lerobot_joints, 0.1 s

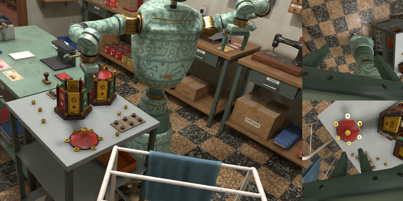R joints 84 70 -66 81 130 -129 -44, 469 -509 265, 0 -1 -100, -99 -16 0, 27. L joints 147 54 -114 120 162 -114 99, 353 239 408, 1 0 -100, 0 -100 0, 110. Torso joints 369. Base. Camera 1551 -660 852, -80 33 -50, 31 94 13
{"right_j1.pos": 84.4, "right_j2.pos": 70.0, "right_j3.pos": -66.3, "right_j4.pos": 81.0, "right_j5.pos": 130.0, "right_j6.pos": -128.7, "right_j7.pos": -43.6, "right_grip.pos": 24, "left_j1.pos": 147.3, "left_j2.pos": 53.6, "left_j3.pos": -113.5, "left_j4.pos": 119.8, "left_j5.pos": 162.2, "left_j6.pos": -114.3, "left_j7.pos": 98.7, "left_grip.pos": 100, "t1.pos": 368.7, "forward.pos": 0.0, "left.pos": 0.0, "turn_left.pos": 0.0}

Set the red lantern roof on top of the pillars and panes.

{"right_j1.pos": 81.7, "right_j2.pos": 68.7, "right_j3.pos": -65.4, "right_j4.pos": 78.3, "right_j5.pos": 126.1, "right_j6.pos": -125.1, "right_j7.pos": -47.6, "right_grip.pos": 45, "left_j1.pos": 147.4, "left_j2.pos": 53.6, "left_j3.pos": -113.5, "left_j4.pos": 119.9, "left_j5.pos": 162.2, "left_j6.pos": -114.3, "left_j7.pos": 98.7, "left_grip.pos": 100, "t1.pos": 368.7, "forward.pos": -0.1, "left.pos": -0.2, "turn_left.pos": 0.0}
